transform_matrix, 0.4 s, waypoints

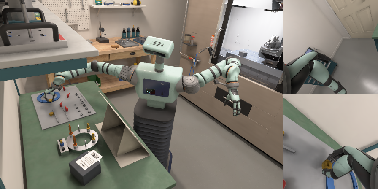R 202 -817 47, 1 0 -100, 48 -88 1, 22, tips 14 21 104, 21 57 106, 6 56 105. L 329 447 305, 0 0 -100, -91 -42 0, 81, tips 13 10 103, 18 -89 104, 3 -90 105. Base. Camera 1303 157 882, -85 -18 -50, -24 97 5
right matrix: 0.880 0.475 0.006 0.202 0.475 -0.880 -0.003 -0.817 0.004 0.006 -1.000 0.047; gripper: 0.022; thumb: 0.014 0.021 0.104; index: 0.021 0.057 0.106; middle: 0.006 0.056 0.105
left matrix: 0.422 -0.907 0.001 0.329 -0.907 -0.422 0.004 0.447 -0.003 -0.002 -1.000 0.305; gripper: 0.081; thumb: 0.013 0.010 0.103; index: 0.018 -0.089 0.104; middle: 0.003 -0.090 0.105
base: 0.000 0.000 0.000

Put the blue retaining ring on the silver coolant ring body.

right matrix: 0.880 0.475 0.006 0.202 0.475 -0.880 -0.003 -0.818 0.004 0.006 -1.000 0.044; gripper: 0.007; thumb: 0.016 0.041 0.098; index: 0.018 0.045 0.102; middle: 0.005 0.046 0.102
left matrix: 0.422 -0.907 0.000 0.329 -0.907 -0.422 0.003 0.447 -0.002 -0.001 -1.000 0.305
